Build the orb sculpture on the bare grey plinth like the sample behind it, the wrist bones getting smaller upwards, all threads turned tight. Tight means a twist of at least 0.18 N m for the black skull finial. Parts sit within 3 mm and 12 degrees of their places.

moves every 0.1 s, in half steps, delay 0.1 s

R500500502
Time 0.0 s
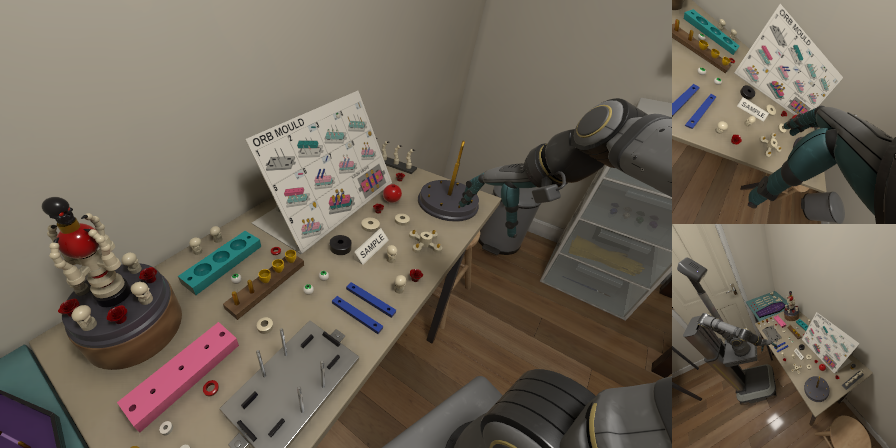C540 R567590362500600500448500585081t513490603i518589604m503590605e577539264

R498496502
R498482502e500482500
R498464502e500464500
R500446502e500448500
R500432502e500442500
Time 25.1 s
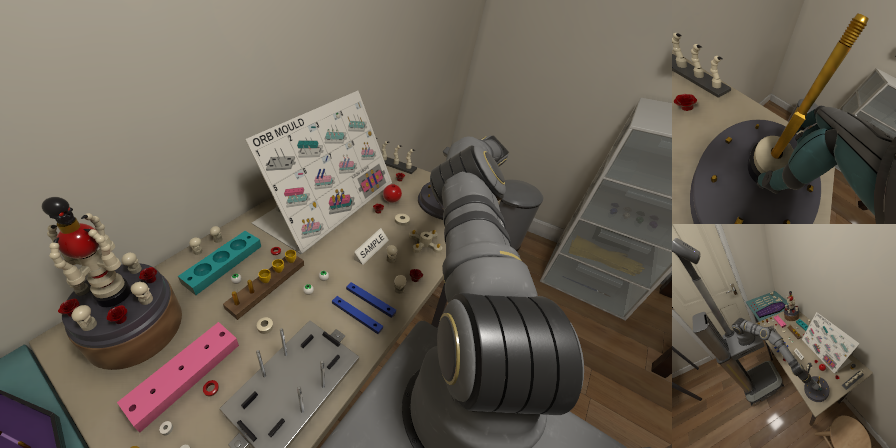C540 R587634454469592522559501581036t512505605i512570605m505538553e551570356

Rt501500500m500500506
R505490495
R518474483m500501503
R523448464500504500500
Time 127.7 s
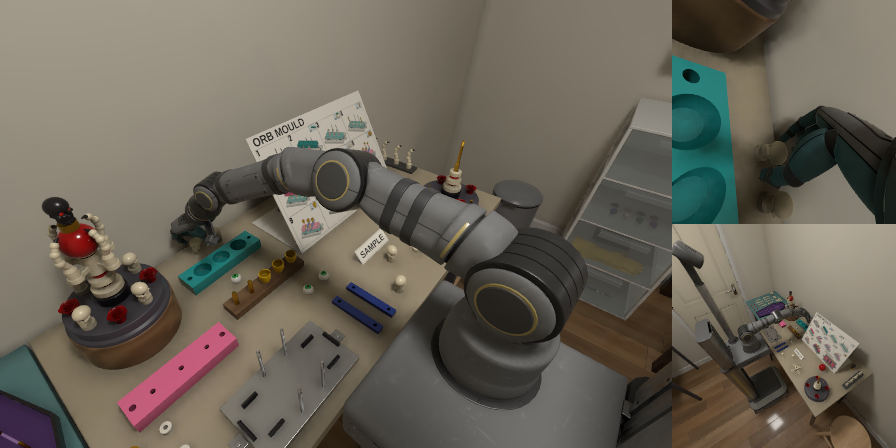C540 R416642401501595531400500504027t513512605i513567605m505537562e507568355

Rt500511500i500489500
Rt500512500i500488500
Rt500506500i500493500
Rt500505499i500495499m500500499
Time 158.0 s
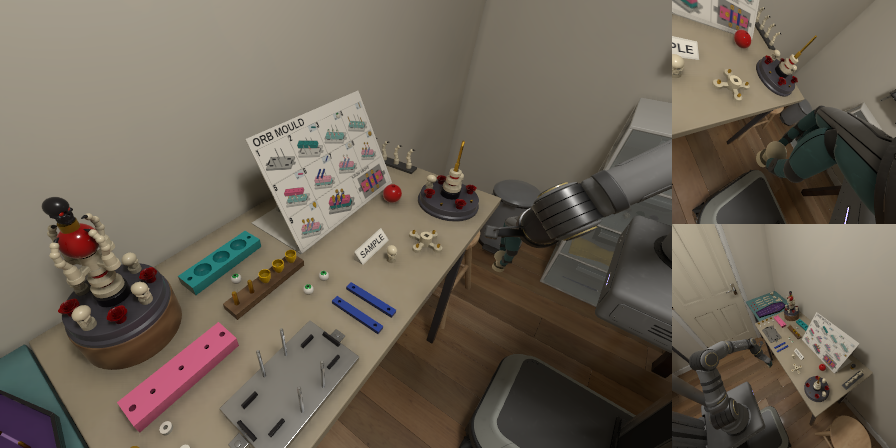C540 R585617364500600500533500594009t513524604i513555604m505538553e642524336

R589526488500550498500
R562520493500534498500
R536512498
hold
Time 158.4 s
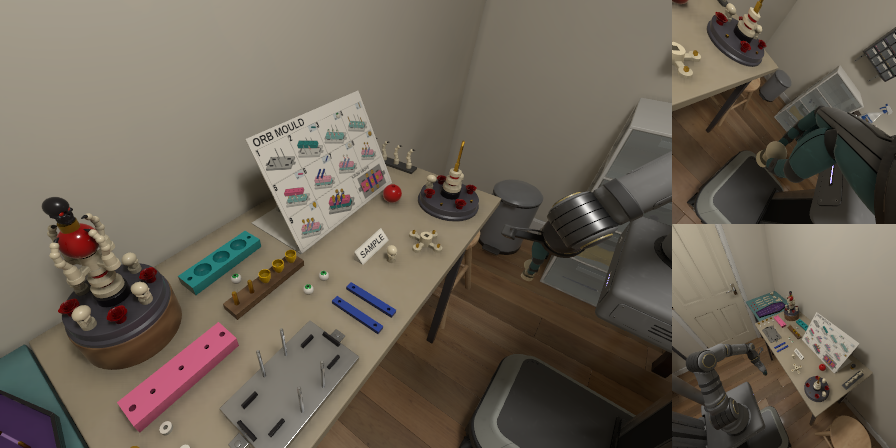C540 R599621362500600500557500582009t513524604i513555604m505538553e645522336

hold
hold
R500498502
hold
B504496500
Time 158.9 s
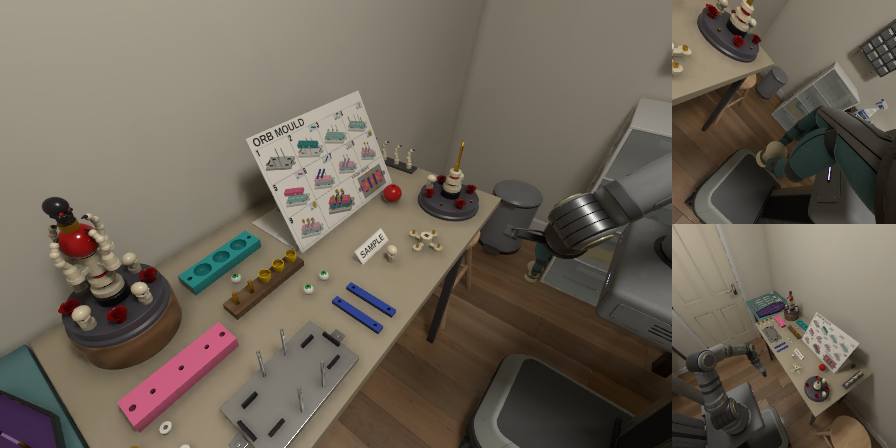C540 R600621362501600500558500581009t513524604i513555604m505538553e645522336

B510488500
B518479501
B526470501
B533463501
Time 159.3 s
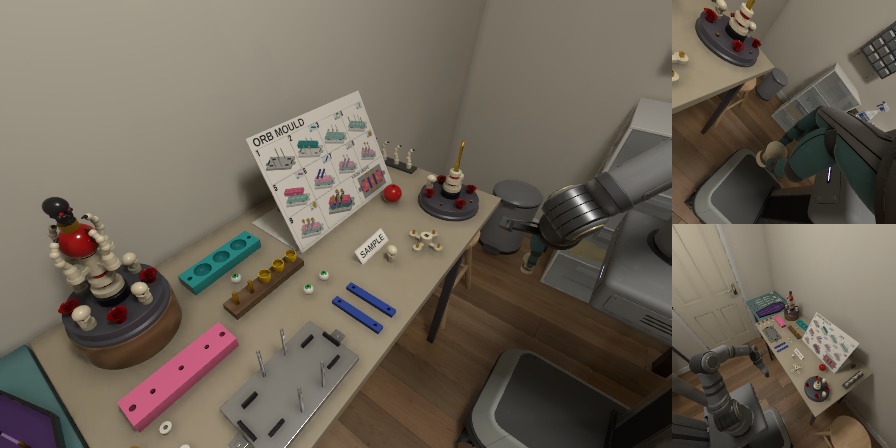C540 R600621369501600500558500581009t513524604i513555604m505538553e645522341

B538457501
B542452501
B545448502
B546446502
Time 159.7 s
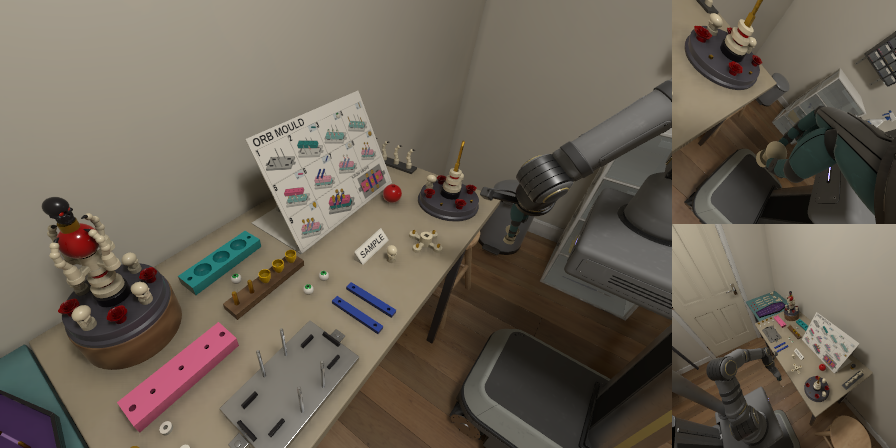C540 R599621393501600500558500581009t513524604i513555604m505538553e644522363

B547446502
B546447501
Rt500510497i502489497 B544450501
B539455501
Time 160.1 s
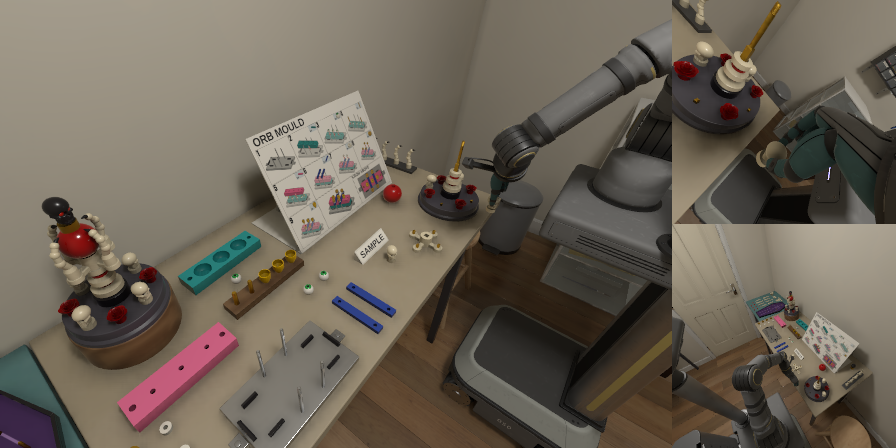C540 R599621421501600500558500582009t513524604i513555604m505538553e644522392

B534460501
B528467501
B522475501
B515484501
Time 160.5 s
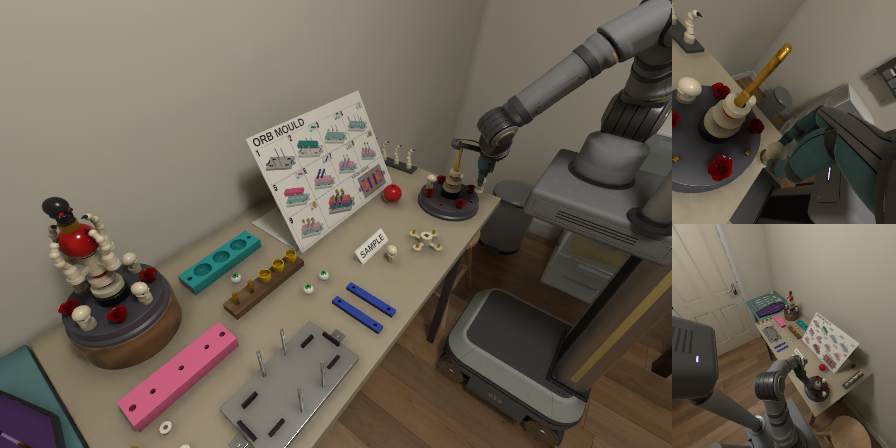C540 R599621442501600500557500582009t512524604i513555605m505538553e644522414

B507492500
hold
hold
hold
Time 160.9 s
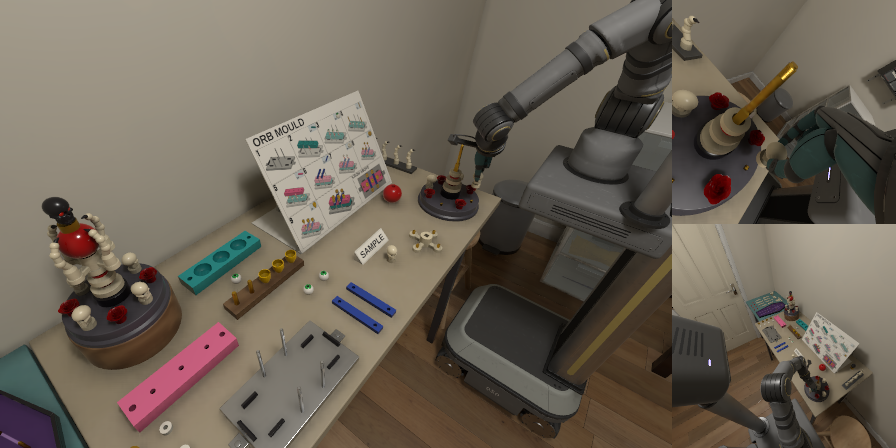C540 R599621445501600500557500582009t512524604i513555605m505538553e644522420

hold
R502516502
R504532499
R506544497
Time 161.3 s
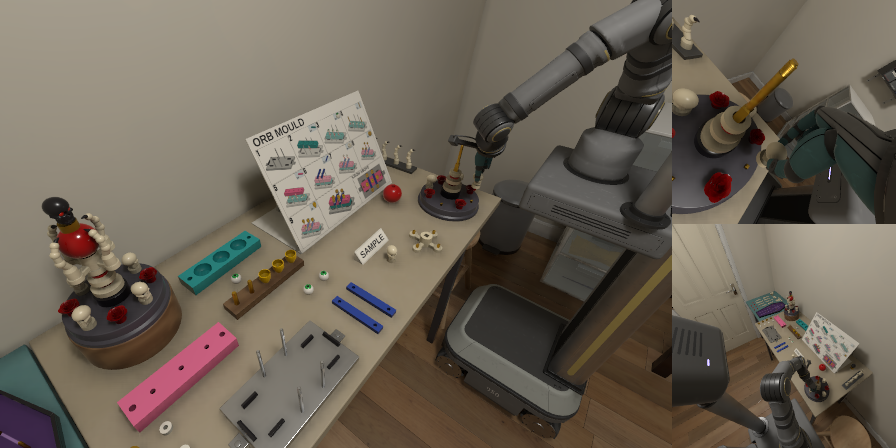C540 R599622445501600500557500582009t512524604i513555605m505538553e644522419

R506544499
R504532499500502502500
hold
hold
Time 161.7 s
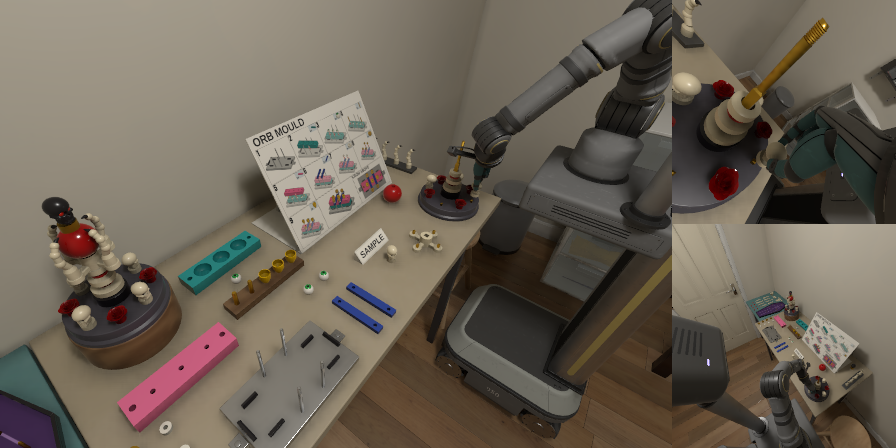C540 R599629445500600500558500582009t512524604i513555605m505538553e641525417

hold
Rt502510498i501490498
hold
R499500504498502500500
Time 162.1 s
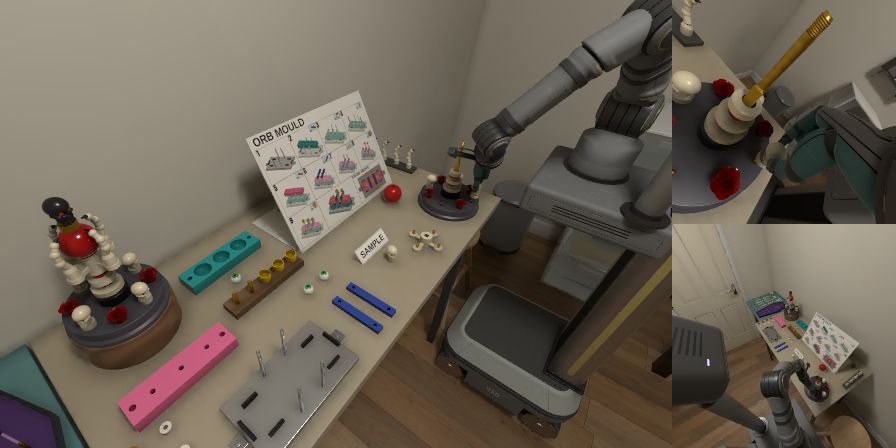C540 R600629444500600500558500581009t512524604i513555605m505538553e641526417

R497506505498506500500
R497512505498508498500
R496520503
R498522502500504500500
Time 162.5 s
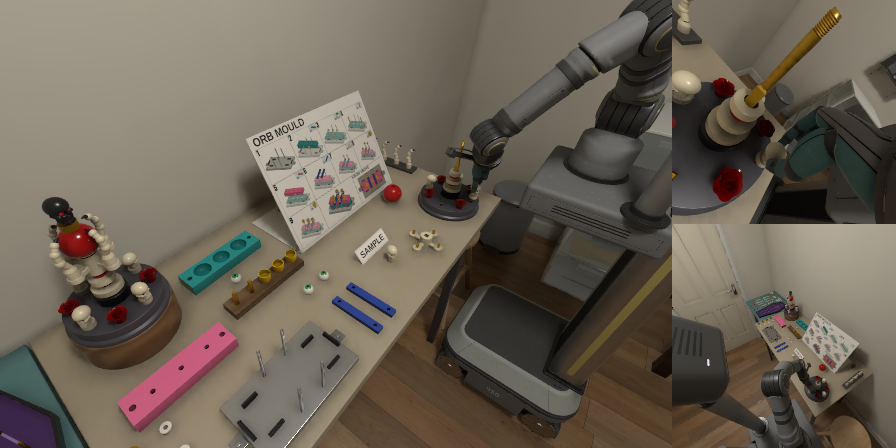C540 R599630445500600499560500580009t513524604i513555605m505538553e640526417

R500524502
R501520504
hold
R500506502
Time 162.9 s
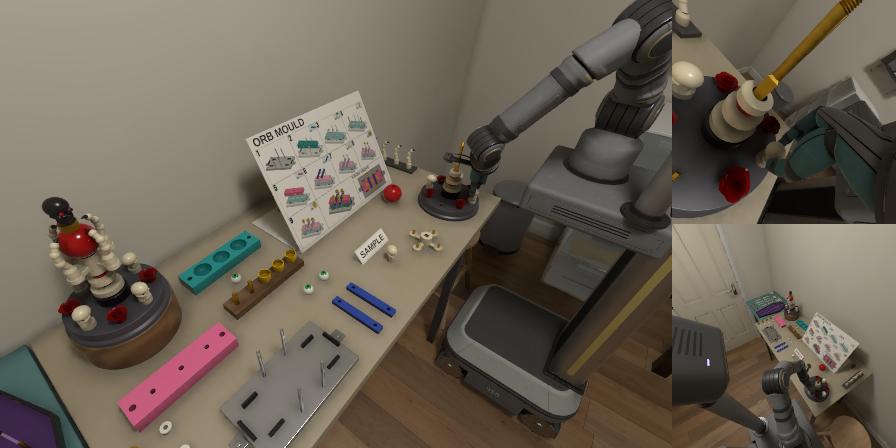C540 R599634445500600500561500579009t513524604i513555605m505538553e637529415

hold
hold
hold
hold
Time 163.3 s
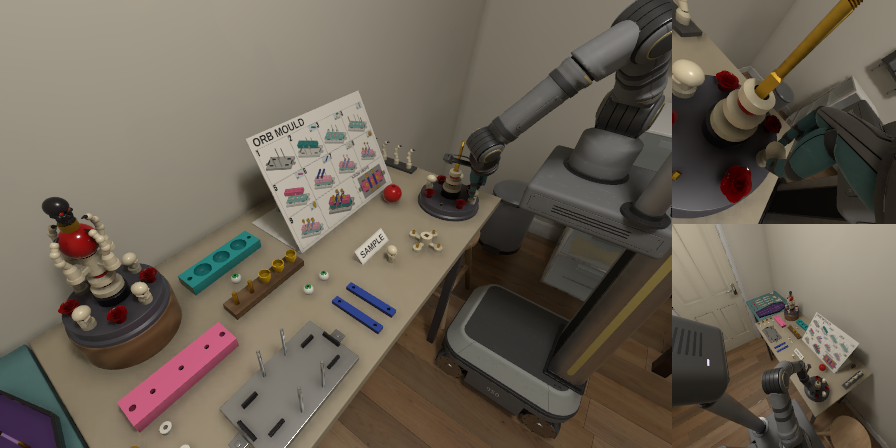C540 R599634445500600500561500579010t513524604i513555605m505538553e637529415

Rt501508498i501492498
Rt500503499i500497499
Rt500499500i500501500
Rt500499500i500501500
Rt500498500i500502500
Rt500498500i500502500
Rt500494500i500506500m500500501
Rt500491500i500508500m500499505
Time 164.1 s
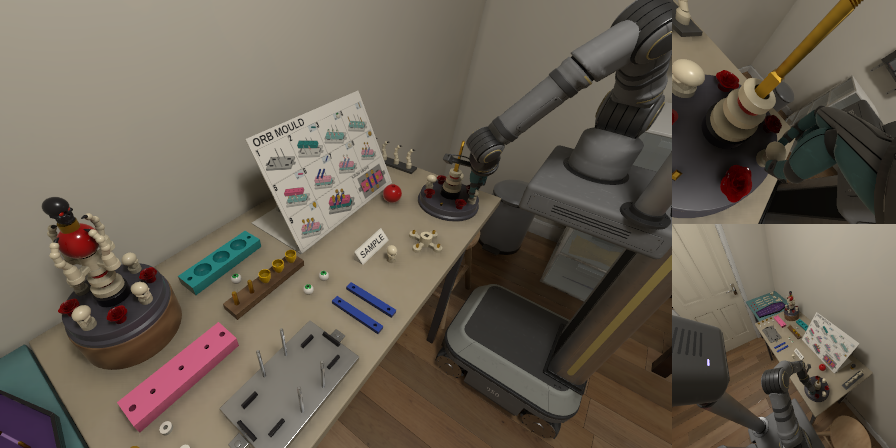C540 R599634445500600500561500579013t512522604i513557605m505538553e637529415

Ri500507500m500498506
Rm500499506
Rm500500505
hold
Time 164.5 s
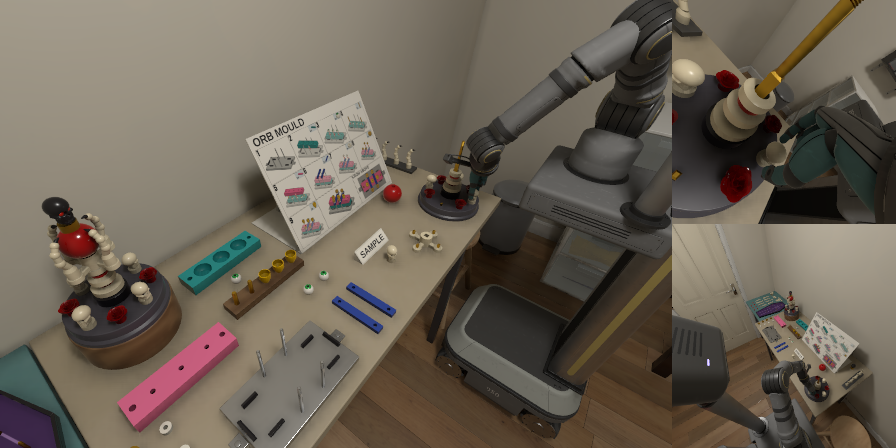C540 R599634445500600500561500579024t512514604i513565605m505536558e637529415

R500494502
R500476502m500500501
R496452499500496500500
R477426485500480500500m500500501
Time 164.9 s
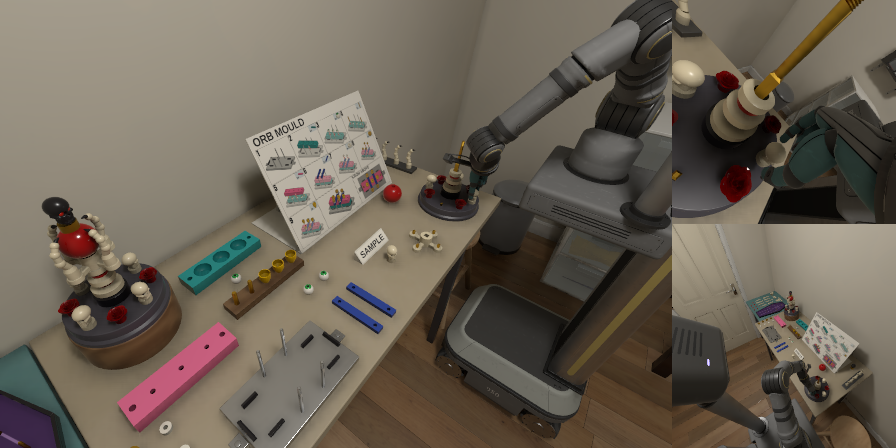C540 R599634445500600500561500579025t512513604i513565605m505536562e637529415

R455412469500460500500
R434412455500440500500
R425422449500428500500
R425436449500422500500
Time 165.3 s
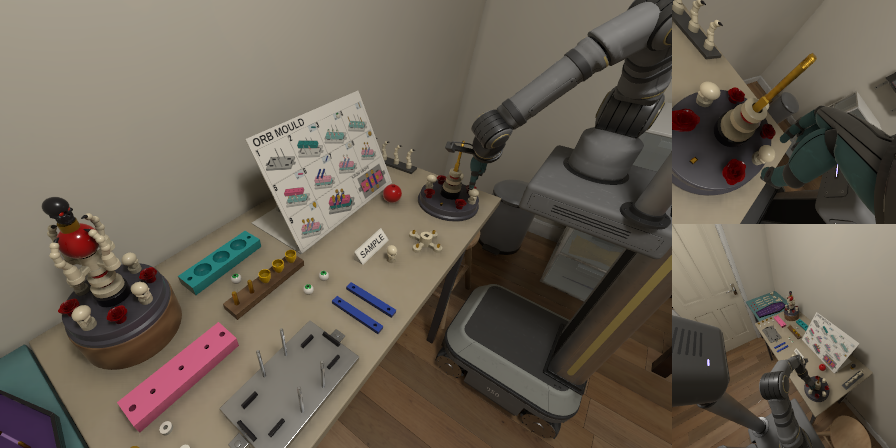C540 R593622441500600499547501588026t512513604i513565605m505536562e643523418

R427450448500420500500
R432462452500420500500
R434474455500420500500
R439484459500420502500
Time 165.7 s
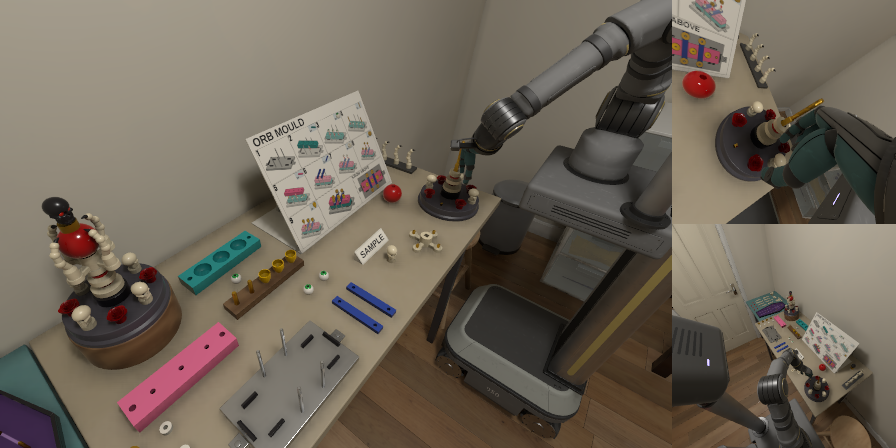C540 R582613432501600500507500600026t512513604i513565605m505536562e646521418

R441490460500420502500
R445496460498420502500
R446498462498420500500
R446500462498420500500
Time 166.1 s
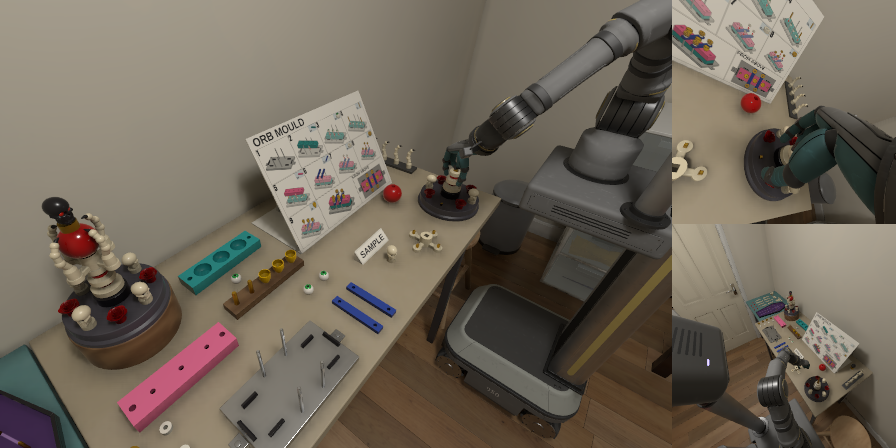C540 R572611426500600500464500593026t512513604i513565605m505536562e648520419

R446498464500420500500
R446498462500418502500
R446500462500418502500
R444504462498420502500
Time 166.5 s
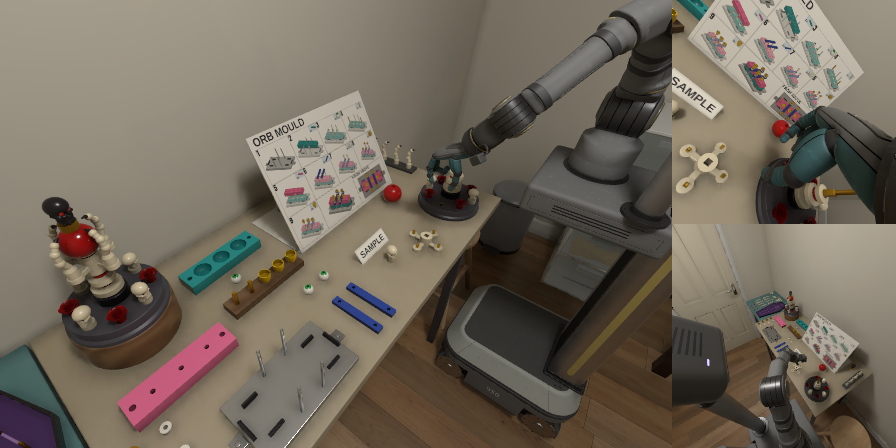C540 R564611419501600500428501569026t512513604i513565605m505536562e647520421

R441508460498420502500
R439518459498420500500
R437526457498420500500
R432542454498420500500
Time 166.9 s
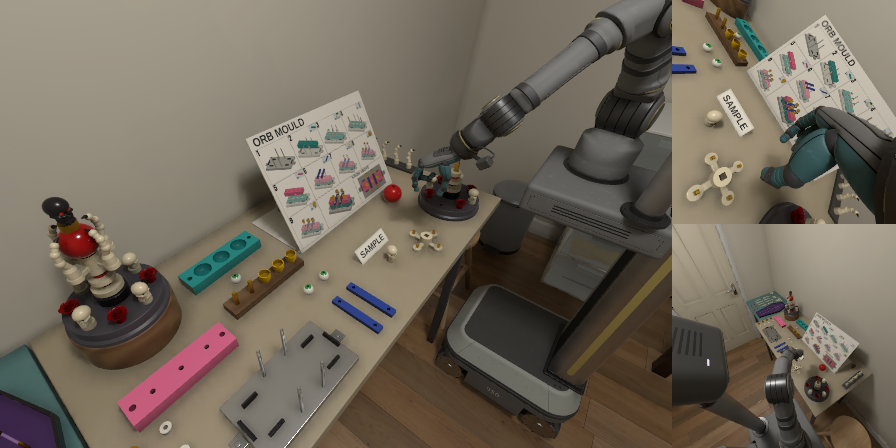C540 R555612413501600500405500532026t512513604i513565605m505536562e643521424

R428554452498420502500
R425570449498422502500
R428578450498428502500
R437570459496442501500
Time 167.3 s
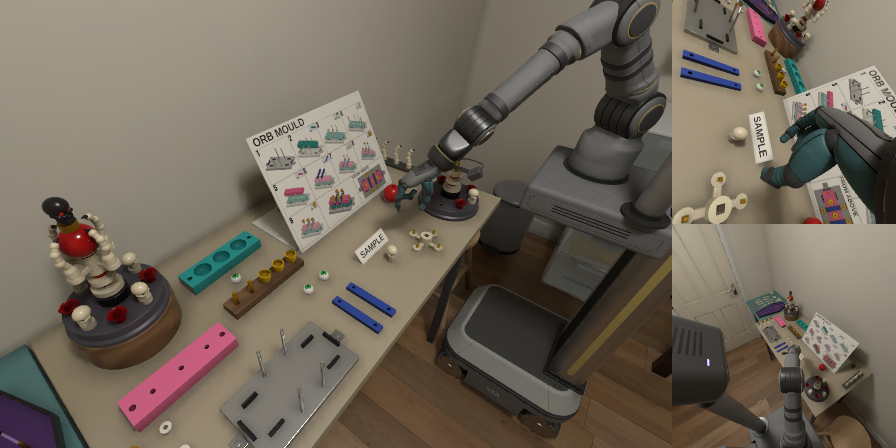C540 R544620405501600501401501488026t512513604i513565605m505536562e630528431

R451556469496458501500
R471534484496476501500
R487518492
hold
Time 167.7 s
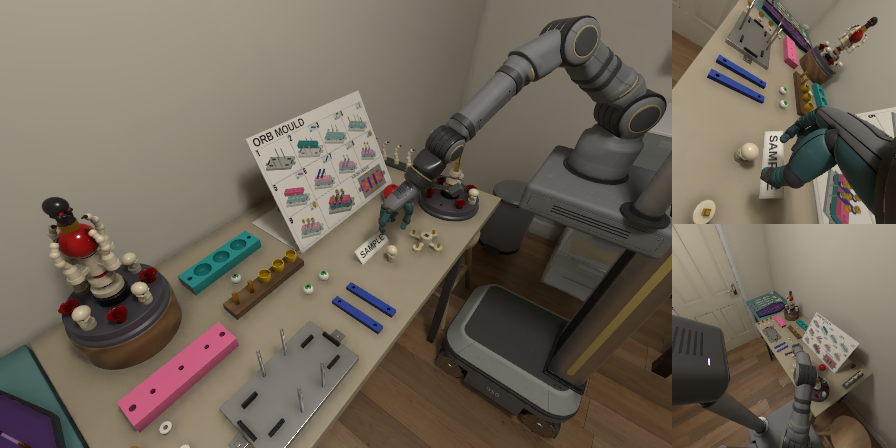C540 R535630399500600500407500462026t512513604i513565605m505536562e618540439

hold
hold
hold
R505512493500494500500t500499500i500501500
R508526485500488500500
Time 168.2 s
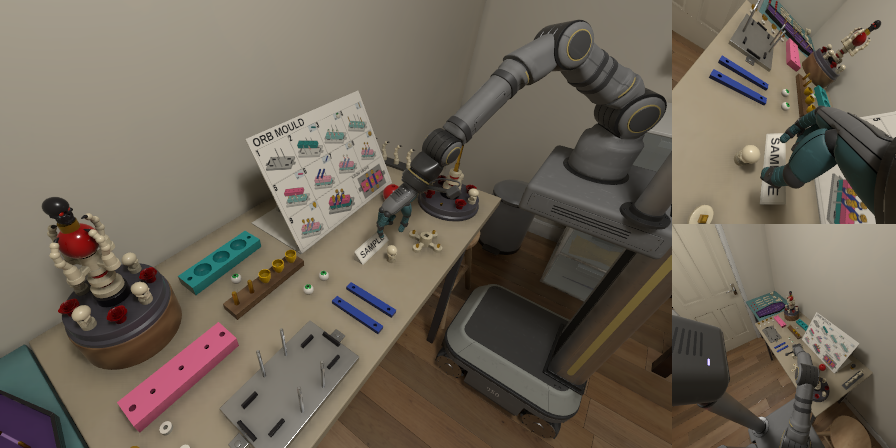C540 R535631398500600500408500461026t512513604i513565605m505536562e617541440

R509542480500486500500
R507552483500486500500
R507552491
R503544495
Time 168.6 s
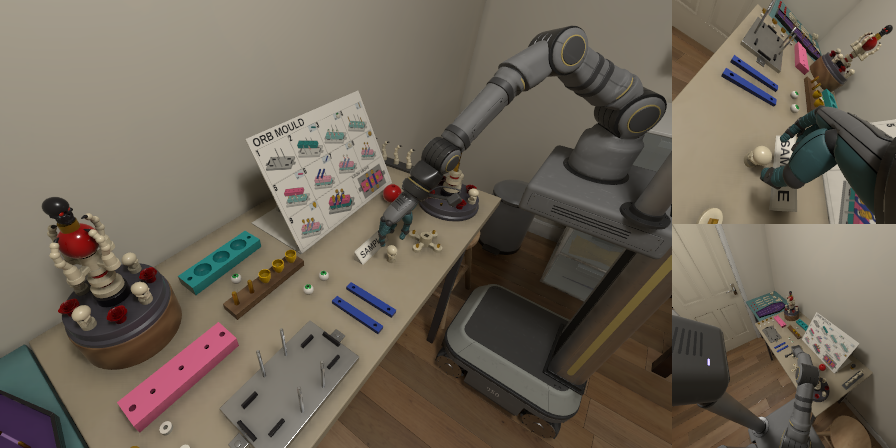C540 R536636396500600500411500455027t512512604i513566605m505536562e615545440

R502528500
hold
hold
R502500502
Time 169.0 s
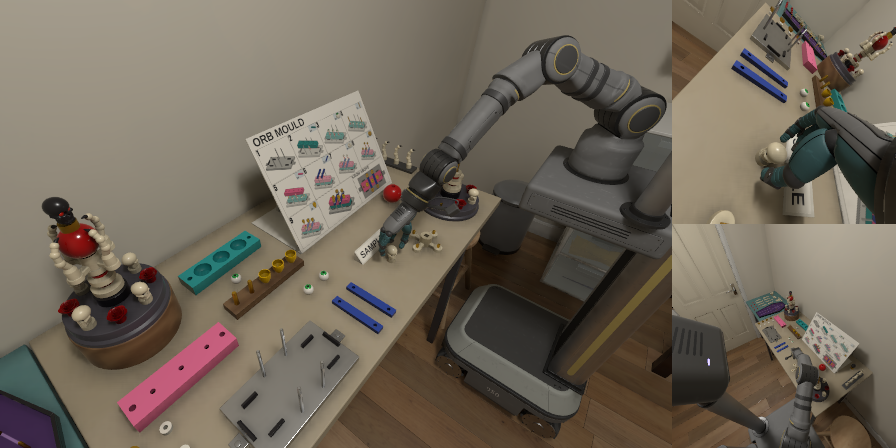C540 R536642395500600500412500453027t512512604i513566605m505536562e614548439

hold
hold
Rt500506500i500494500
Rt500512500i500489500
Rt500512500i500488500
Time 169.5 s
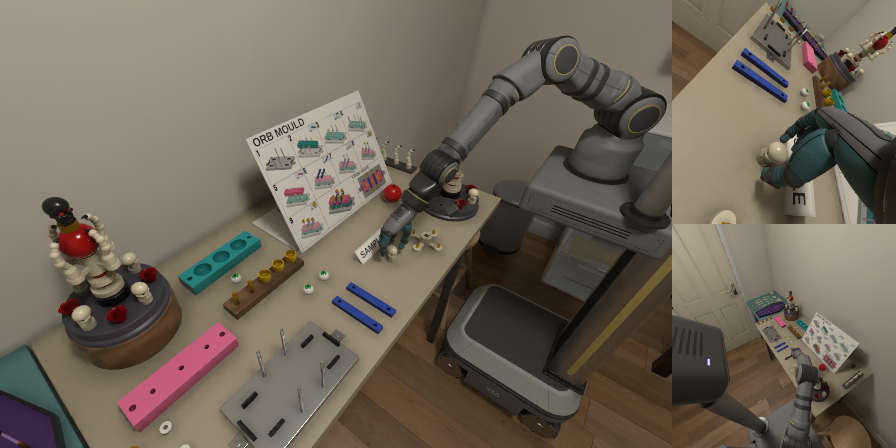C540 R536642395500600500412500453023t512514604i513563605m505536562e614548439

Ri500494500
Rt501503499i501495499m500500499
Rt501507498i501491497m500500498
Rt501510497i502488496m500500497
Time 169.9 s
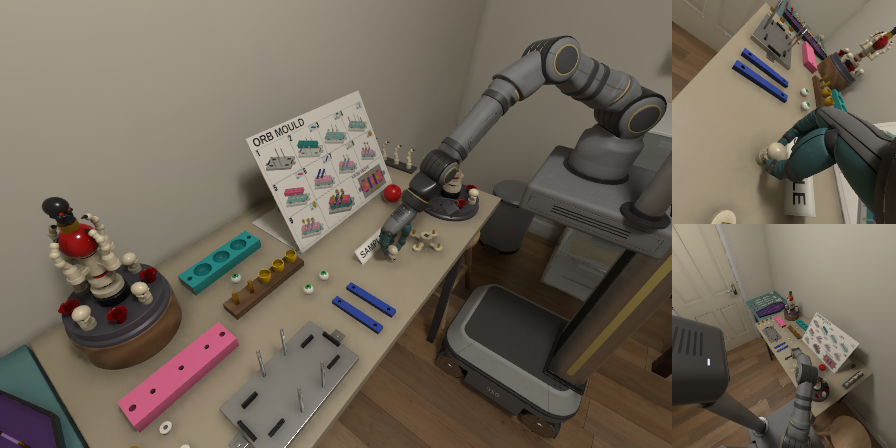C540 R536642395500600500412500453011t512523604i513555605m505536562e614548439

Rm500500497
R500488502t501511497m500500497
R503466504m500500497
R512436514500508500500
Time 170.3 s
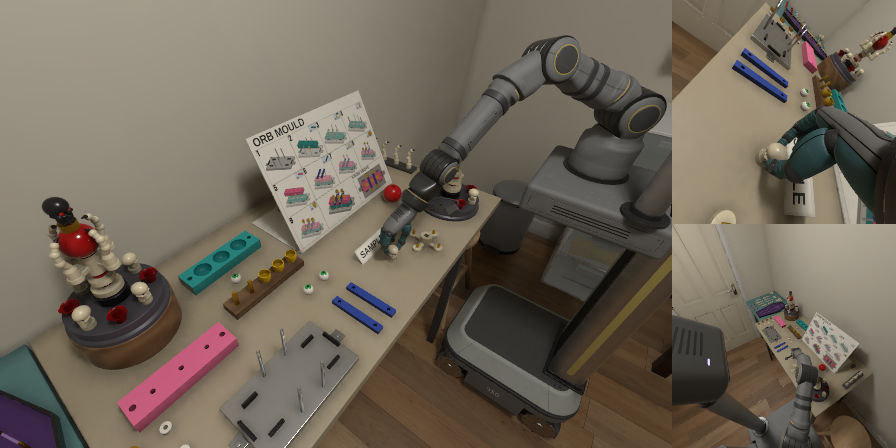C540 R536641395500600500412500453009t513523604i513554605m506537558e614548439

R527408532500518500500m500500497
R549394557500532500500
R569392578500548500500
R583406592500562500500m500500498
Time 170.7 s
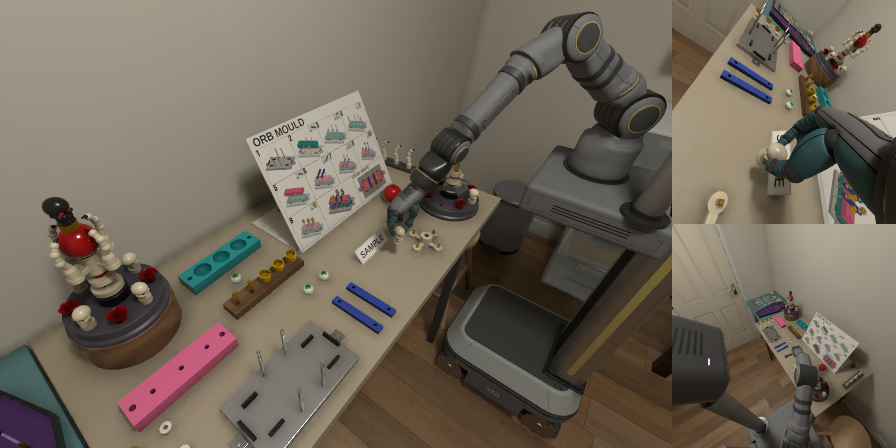C540 R541628400500600500408500462009t513523604i513554605m506537555e620538440

R588426602500572500500
R588450602500578498500
R586472600498580500500m500501499
R586496600498580500500
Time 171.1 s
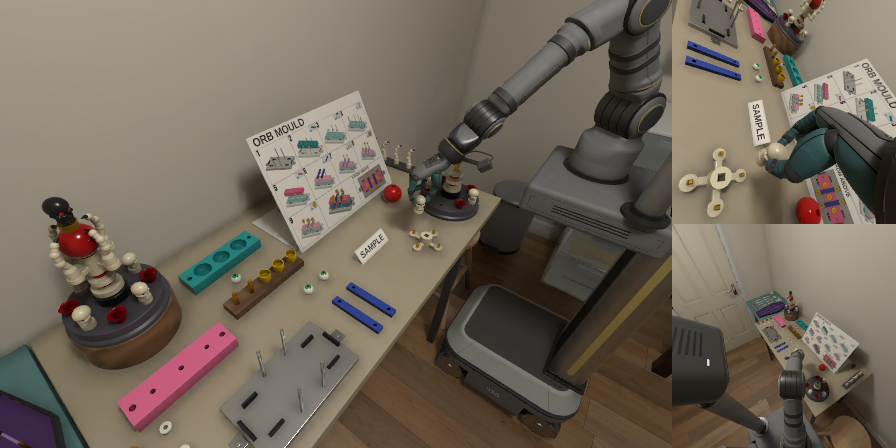C540 R554617415500600500400500498009t513523604i513554605m506537554e638522432

R589516604500580500500
R586536602500574500500
R582552599502566500500
R570556584502552500500
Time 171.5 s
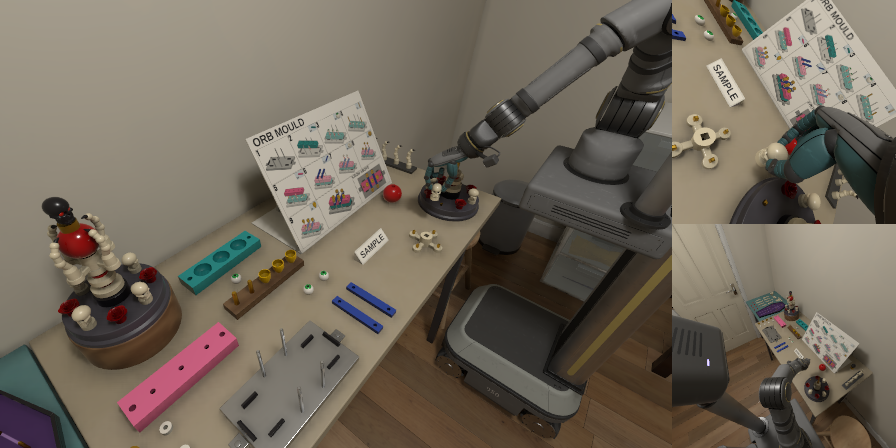C540 R568620430500600499408501539010t513523604i513554605m506538553e649519422

R552552565502538500500
R535538543502524500500
hold
hold
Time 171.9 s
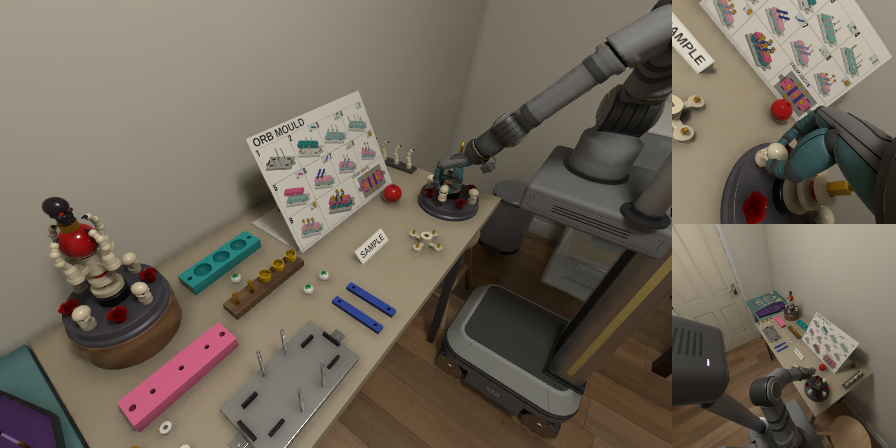C540 R576628440500600499418500557010t513523604i513554605m506538553e649523413

R503502506
hold
hold
R503504506502502500500
R503510510
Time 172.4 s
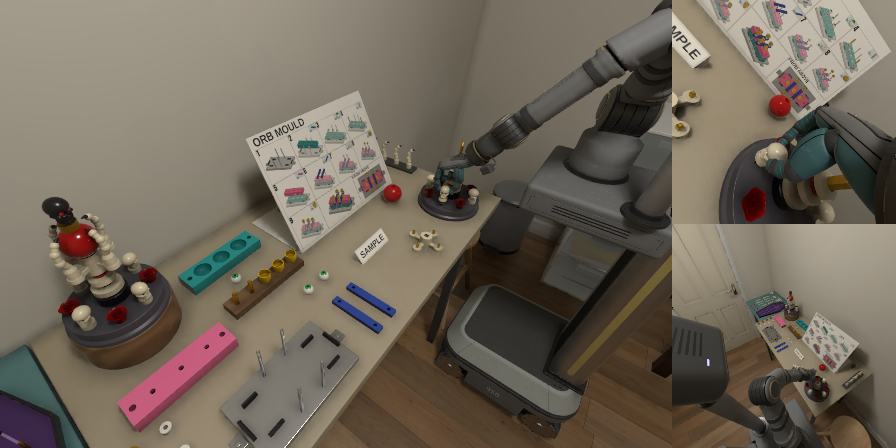C540 R576629440500600500418500558010t513523604i513554605m506538553e649524411

R503518510
R503522508
R503524504
R500524502
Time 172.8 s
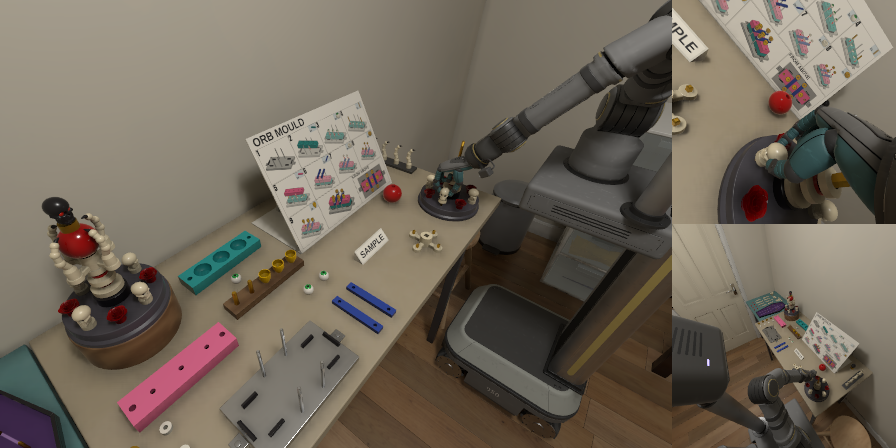C540 R577632442500600501419500559010t513523604i513554605m506538553e648526409

hold
R500510502
hold
hold
